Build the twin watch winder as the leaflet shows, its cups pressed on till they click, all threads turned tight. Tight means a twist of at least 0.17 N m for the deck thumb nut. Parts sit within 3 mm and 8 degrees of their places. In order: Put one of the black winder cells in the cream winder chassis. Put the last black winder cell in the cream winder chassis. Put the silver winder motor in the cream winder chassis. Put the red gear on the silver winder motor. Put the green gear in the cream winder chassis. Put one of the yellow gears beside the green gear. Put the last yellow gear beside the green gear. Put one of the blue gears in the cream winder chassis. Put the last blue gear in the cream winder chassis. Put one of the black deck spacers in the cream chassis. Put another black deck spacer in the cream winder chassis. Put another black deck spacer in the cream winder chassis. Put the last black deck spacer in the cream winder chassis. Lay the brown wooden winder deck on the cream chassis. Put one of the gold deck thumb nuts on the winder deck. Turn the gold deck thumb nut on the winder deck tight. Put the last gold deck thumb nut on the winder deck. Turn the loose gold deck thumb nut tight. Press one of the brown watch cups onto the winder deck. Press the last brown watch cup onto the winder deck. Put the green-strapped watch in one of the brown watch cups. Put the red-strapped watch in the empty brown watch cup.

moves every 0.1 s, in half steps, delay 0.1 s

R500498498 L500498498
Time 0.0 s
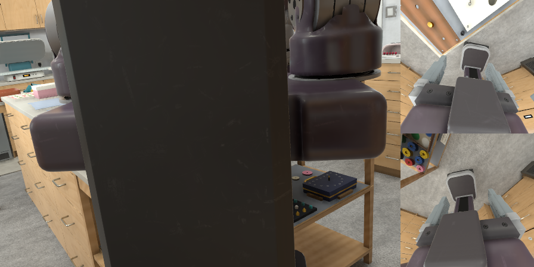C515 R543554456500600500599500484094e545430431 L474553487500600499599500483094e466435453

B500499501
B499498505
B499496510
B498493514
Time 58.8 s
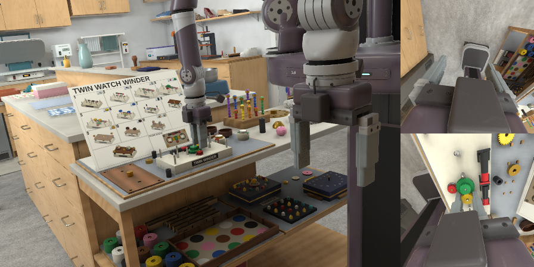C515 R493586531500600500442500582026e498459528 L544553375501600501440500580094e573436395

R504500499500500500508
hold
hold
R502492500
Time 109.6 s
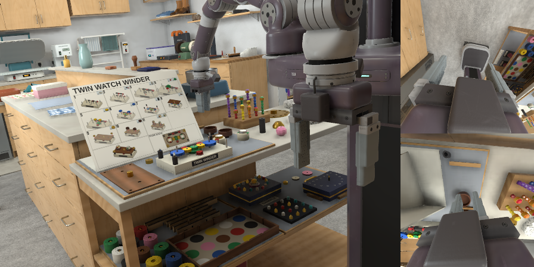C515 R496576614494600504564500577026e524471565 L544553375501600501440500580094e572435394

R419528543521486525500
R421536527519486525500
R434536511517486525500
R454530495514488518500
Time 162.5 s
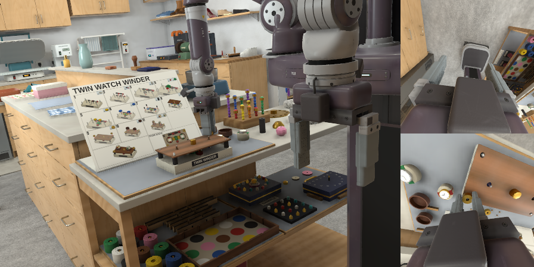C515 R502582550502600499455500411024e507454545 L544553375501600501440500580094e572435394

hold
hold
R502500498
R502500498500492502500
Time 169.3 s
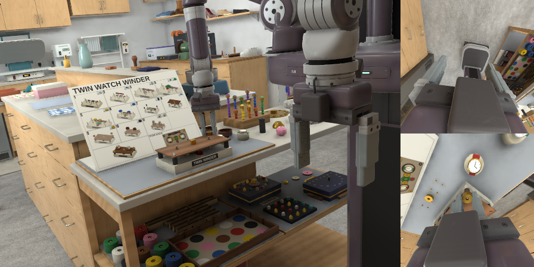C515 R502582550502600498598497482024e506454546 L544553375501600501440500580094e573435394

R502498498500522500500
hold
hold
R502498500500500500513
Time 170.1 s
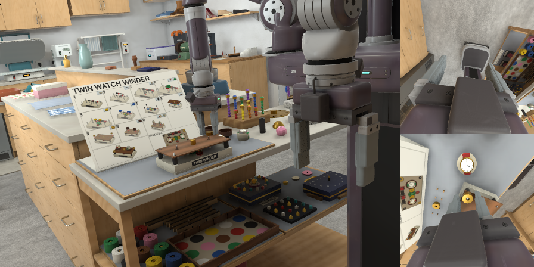C515 R501582550502600497594497465036e506455546 L544553375501600501440500580094e573435394

R502498498500462500500
R502498498500426502500
R502498500500410502500
R504498501498408502500
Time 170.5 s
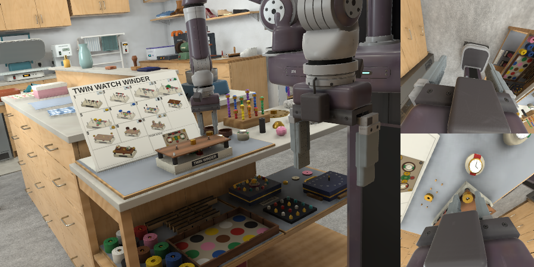C515 R501582550502600498599498511036e506454546 L544553375501600501440500580094e573435394

R504500499498410502500
R504500499500416502500
R502498498500450502500
R502498498500484500500
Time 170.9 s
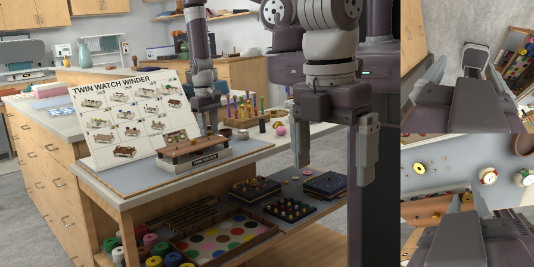C515 R502582550502600498579499562036e506455546 L544553375501600501440500580094e573435394

R502498498
hold
hold
R502498500500500500497
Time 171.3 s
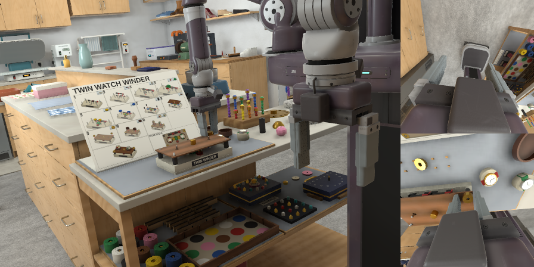C515 R501582550502600498577499564036e505455546 L544553375501600501440500580094e573435394

hold
R502496498
R502486500
R500476500500498500500
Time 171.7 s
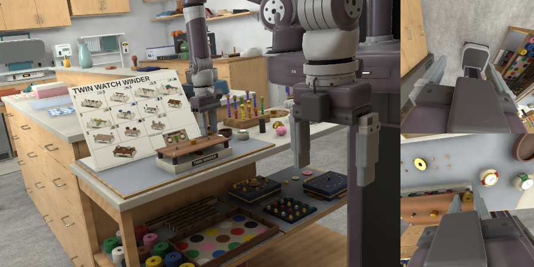C515 R501581550502600498577500564033e506453546 L544553375501600501440500580094e573435394

R494476499500484500500
R486480498500470500497
R476486499500458500500
R458492500502442502500
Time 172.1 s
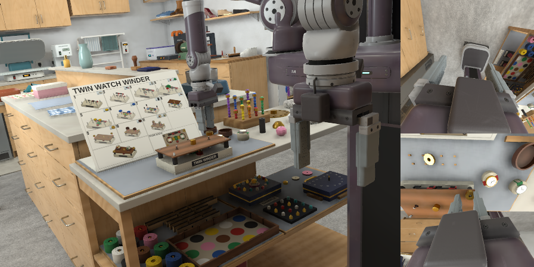C515 R498576550502600498562500579030e505450544 L544553375501600501440500580094e573435394

R443500500501428504500
R439508499500424502500
R441512500500424502500
R443516500500422502500
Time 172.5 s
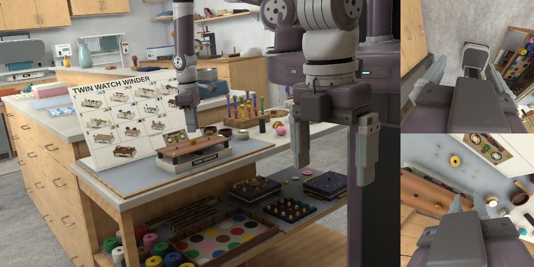C515 R486578550501600499516501599030e501452541 L544553375501600501440500580094e573435394

R446520498500426502500
R446524498500424502500
R454528499500428502500
R468530499500436502500
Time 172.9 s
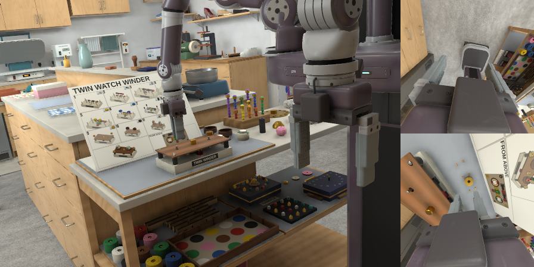C515 R472584550502600499453502588030e494461537 L544553375501600501440500580094e573435394

R480526499500452502500
R492514499500476502500
R500502500500494502500
hold
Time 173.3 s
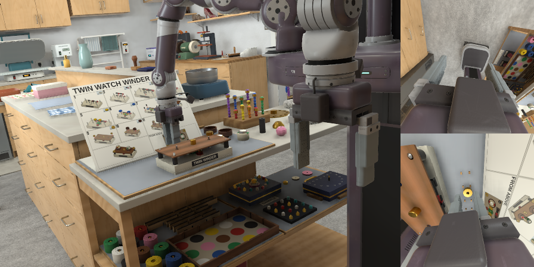C515 R469588550501600499435502576030e492466537 L544553375501600501440500580094e573435394

hold
R504506501502500500500
R502514500
R502516500
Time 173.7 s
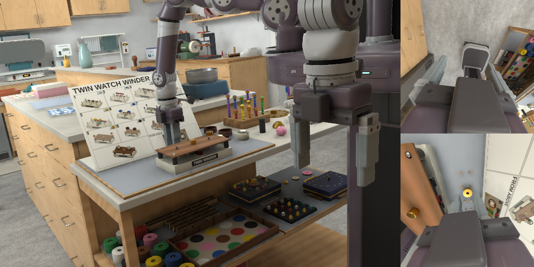C515 R470589550501600499434501575030e492466537 L544553375501600501440500580094e573435394

R502516500
R502516500
R502516500
R502510500
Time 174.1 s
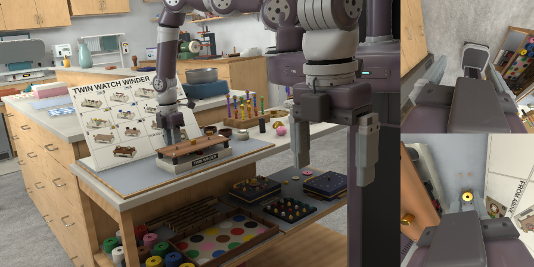C515 R470594550501600499434501575030e491470538 L544553375501600501440500580094e573435394

R502506498
hold
hold
R504496501500500502470
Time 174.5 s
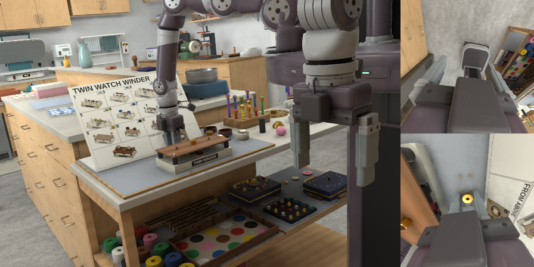C515 R470595550501600500434501575030e490472538 L544553375501600501440500580094e573435394

hold
R502498500
hold
hold
hold
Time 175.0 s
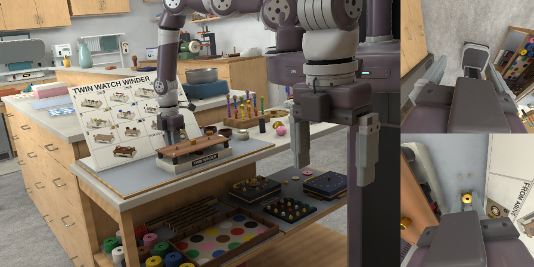C515 R470595550500600499434501576023e491472538 L544553375501600501440500580094e573435394

R502486498
R502472498500496500500
R503460494500478500500
R504450488500460500500
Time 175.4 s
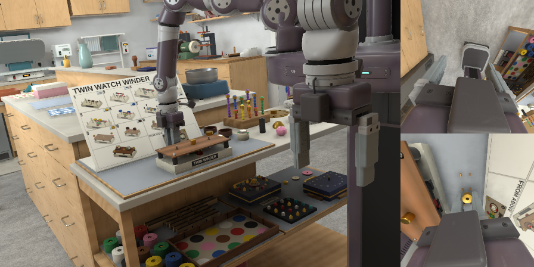C515 R469591550500600500432500573023e491469538 L544553375501600501440500580094e573435394

R506446475500444500500
R508448459500432500500
R508458445500428500500
R509468439500430500500
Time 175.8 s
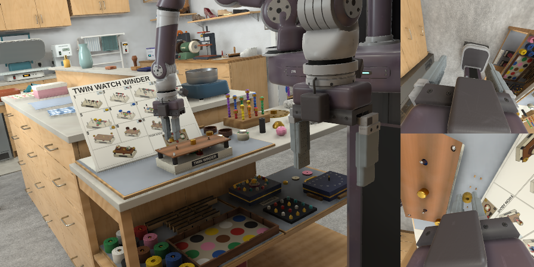C515 R471580541500600500404500529023e493456530 L544553375501600501440500580094e573435394

R507476436498430500500
R508482434498430500500
R508486430500428500500
R510490431500430500500
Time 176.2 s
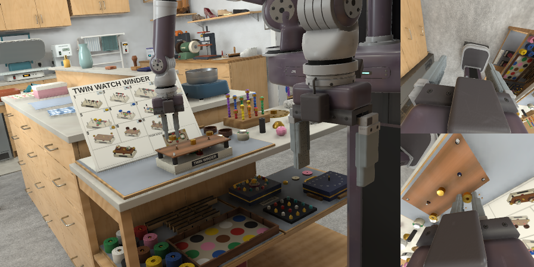C515 R472576526500600500403500475023e492451520 L544553375501600501440500580094e573435394

R510494431498428500500
R510496433498430500500
R508500432498432500500
R507504436498438500500
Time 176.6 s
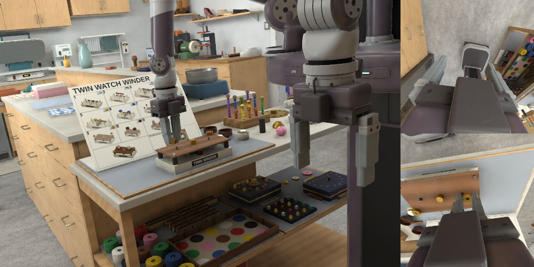C515 R473575513501600500426500433023e490450512 L544553375501600501440500580094e573435394

R507506452500450502500
R505506468500464502500
R502502484500482500500
R503500494
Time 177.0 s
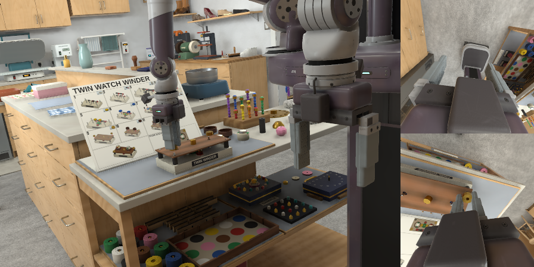C515 R474577504500600500453500412023e489451503 L544553375501600501440500580094e573435394

R502498498498500500500
R502498500
hold
hold
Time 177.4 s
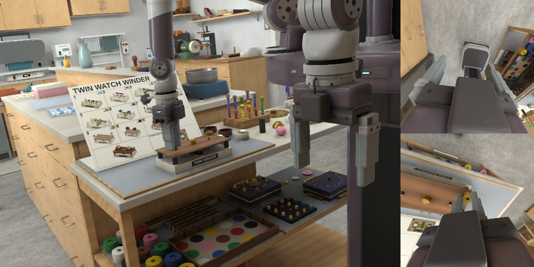C515 R474577503501600499453500412023e489451503 L544553375501600501440500580094e573435394

R504500503
R503504505
R504508503
R504510501
R504510501
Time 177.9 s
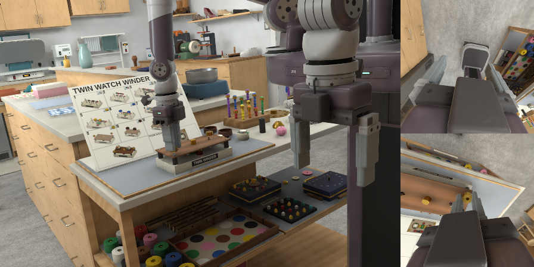C515 R474578504501600499453500412023e488452504 L544553375501600501440500580094e573435394

R502506500
R502504500
hold
R504500501
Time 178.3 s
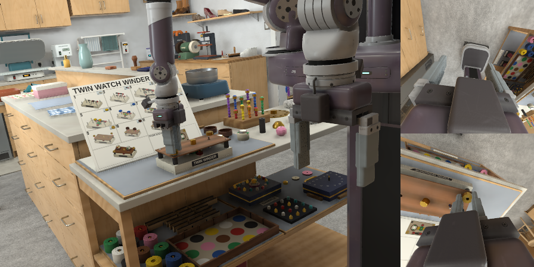C515 R474580504501600499453500412023e487454504 L544553375501600501440500580094e573435394

hold
hold
R504500501500500500509
hold
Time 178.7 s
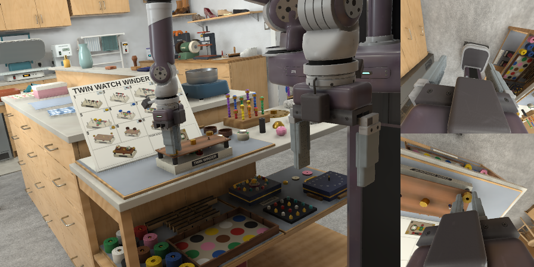C515 R474580504501600499453500412023e487454504 L544553375501600501440500580094e573435394

R504500501500524500500
R504500501500566500500
R504500501500594500500
R504500501502604500500
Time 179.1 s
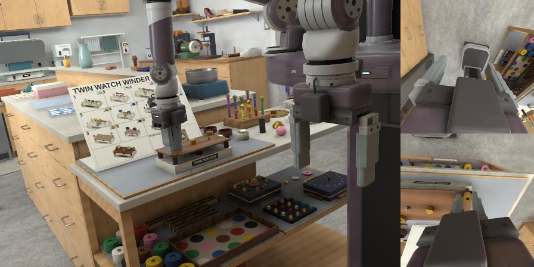C515 R474580504500600499420500440024e487454504 L544553375501600501440500580094e573435394

R504500501502604498500
R504500501500604498500
R504500501500604500500
R504500501500602500500
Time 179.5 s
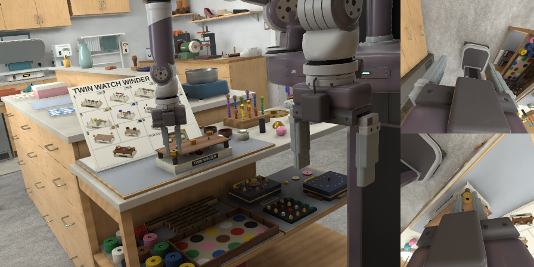C515 R474580504500600500400500505024e487454504 L544553375501600501440500580094e573435394

R504498501500604498500
R504498501500604498500
R504498501500604498500
R504498501500606500500
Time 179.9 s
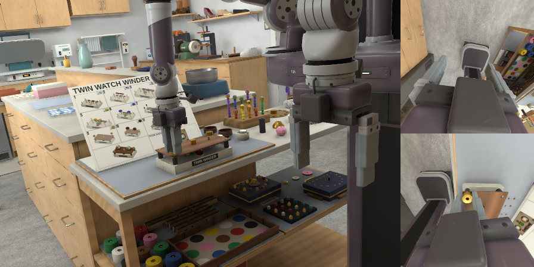C515 R474580504500600500433500575024e487454504 L544553375501600501440500580094e573435394

R504498501500606500500
R504498501500606498500
R504498501500604498500
R502498500502604500500
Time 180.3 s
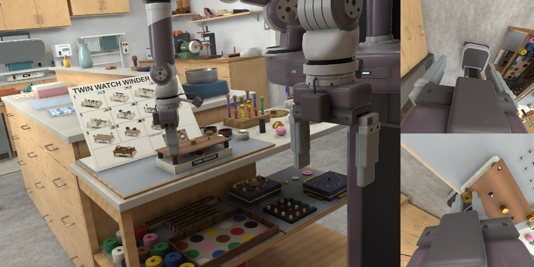C515 R474580504501600499508501600024e487454504 L544553375501600501440500580094e573435394

R502498500502604500500
R502498500500604500500
R502498500500604500500
R504498501500604500500
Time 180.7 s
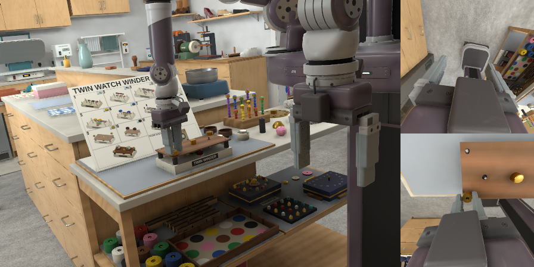C515 R474580504501600499577500564024e487454504 L544553375501600501440500580094e573435394

R504498503502604500500
R504498503502604500500
R504498503502604500500
R504498501500606500500
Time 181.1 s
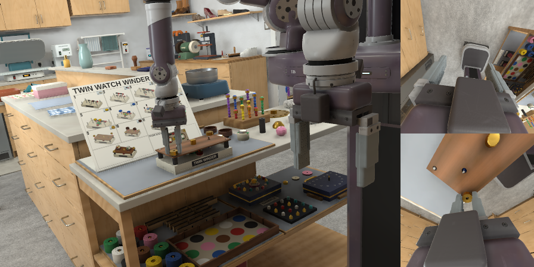C515 R474580504500600499599500489024e487454504 L544553375501600501440500580094e573435394

R506498501500604498500
R506498501500604498500
R506498501502606498500
R506498501502606500500
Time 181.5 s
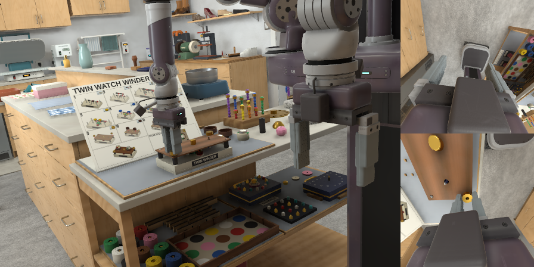C515 R474580504500600499553499415024e487454504 L544553375501600501440500580094e573435394

R506498501502580500500
R506498501500536498500
R506498501500508498500
hold
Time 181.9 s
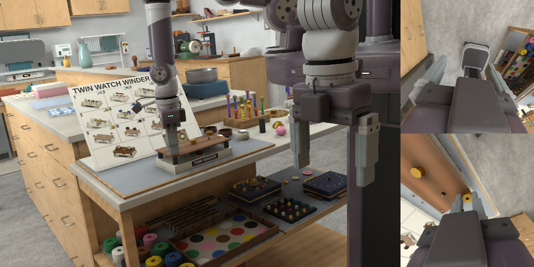C515 R474580504500600499520499402024e487454504 L544553375501600501440500580094e573435394

hold
hold
R506498501500500500512
hold
hold
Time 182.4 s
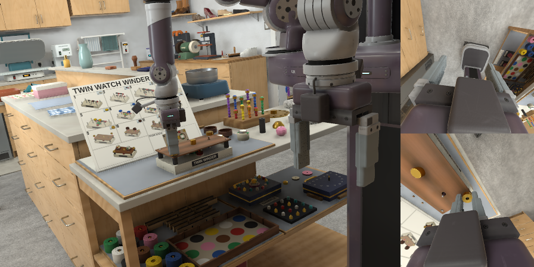C515 R474580504500600499519499402026e487454504 L544553375501600501440500580094e573435394

hold
R502498498500474500500
R502498498500430500500
R502498500500402500500
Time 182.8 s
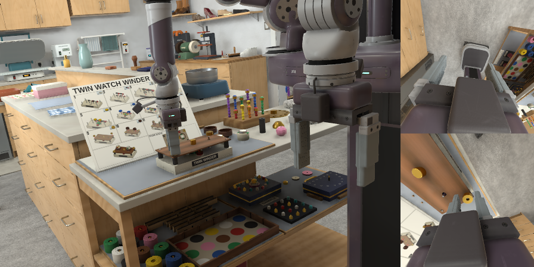C515 R474580504501600500534499406036e487454504 L544553375501600501440500580094e573435394

R502498500500394502500
R502498500500392502500
R502498500500394500500
R502498500498392500500
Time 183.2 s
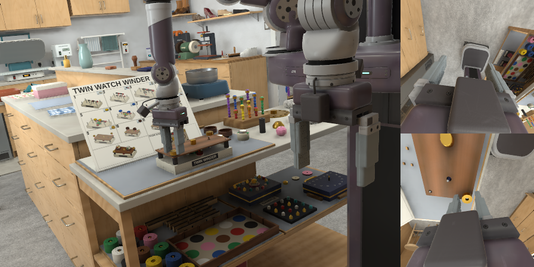C515 R474580504500600500587500450036e487454503 L544553375501600501440500580094e573435394

R502498498498392500500
R502498498498394500500
R502498500500394500500
R502498500500394500500
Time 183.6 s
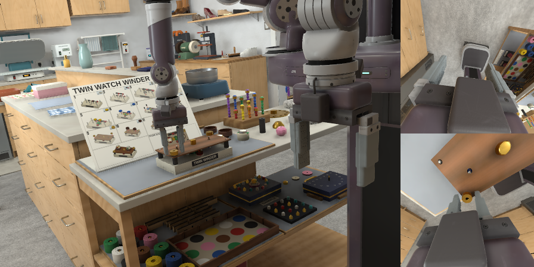C515 R474580504501600500592499539036e487454503 L544553375501600501440500580094e573435394

R502498500500392500500
R502498500498392500500
R502498500498394500500
R502498500498392502500
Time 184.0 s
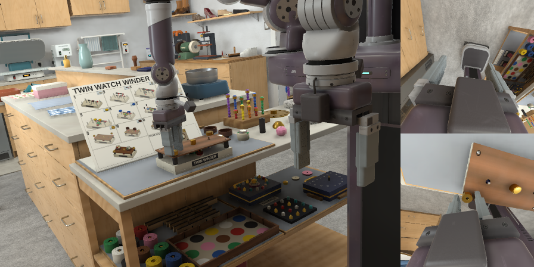C515 R474580504501600500534500594036e487454504 L544553375501600501440500580094e573435394

R502496500500392502500
R504496501500392500500
R502498498500392500500
R502498498500392500500
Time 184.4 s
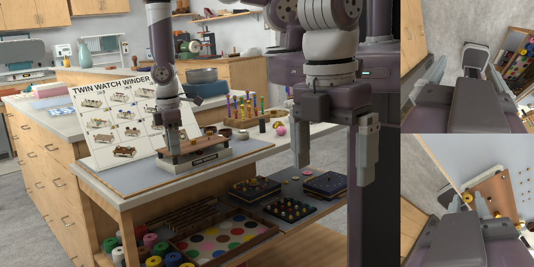C515 R474580504501600500453500589036e487454503 L544553375501600501440500580094e573435394

R502498500498394500500
R502498500498394500500
R502498500500392502500
R502498500500392502500
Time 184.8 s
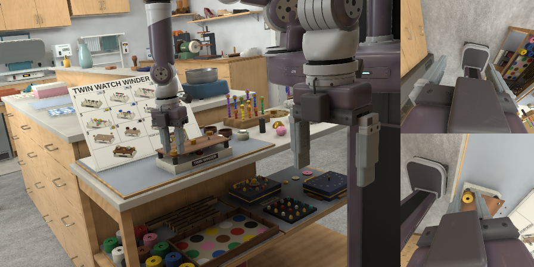C515 R474580504501600500407501536036e487454504 L544553375501600501440500580094e573435394

R502498500500392500500
R502498500498392500500
R502498500498392500500
R502498500498394500500
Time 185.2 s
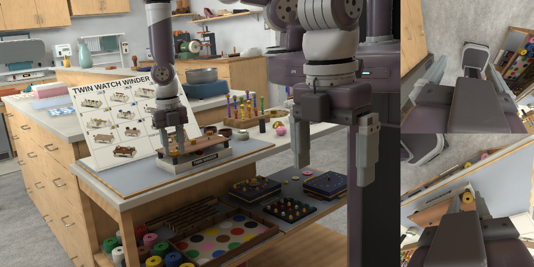C515 R474580504501600500410501456036e487454503 L544553375501600501440500580094e573435394

R502496500500394502500
R502496498500416502500
R504498499500460500500
hold
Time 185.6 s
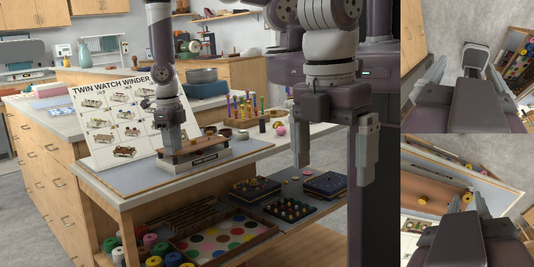C515 R474580504500600500467500406036e487454503 L544553375501600501440500580094e573435394

hold
hold
R502502500
R500506500500500500486
hold
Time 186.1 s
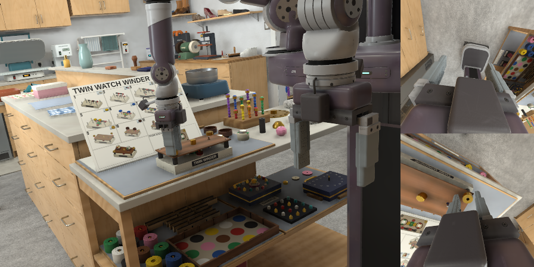C515 R474581504501600500468500405036e487454503 L544553375501600501440500580094e573435394

hold
hold
R502498500500508502500
R502498500500546502500
